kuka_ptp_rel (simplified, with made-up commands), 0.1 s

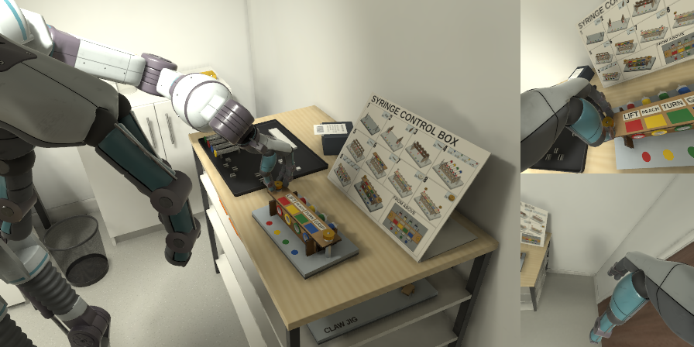R joints 76 68 -35 119 -109 96 -139, 591 -364 533, 0 0 -100, 100 0 0, 119, tips 21 -14 152, 30 130 154, 6 130 155. L joints 50 51 -57 110 24 -97 98, 641 324 104, 1 -1 -100, -62 -78 1, 21, tips 21 -37 153, 34 -77 155, 9 -79 154. Torso joints 557. Base. Camera 770 -581 729, -16 82 -54, 99 15 -7

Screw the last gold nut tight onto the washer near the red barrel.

L: PTP_REL {A1 -0.14, A2 1.16, A3 -0.24, A4 0.65, A5 0.24, A6 2.79, A7 -2.76}
L: GRIP(5.7)
L: SET_thumb({thumb_x 1.0, thumb_y -7.9, thumb_z -1.7})
L: SET_index({index_x -1.1, index_y -0.7, index_z -0.8})
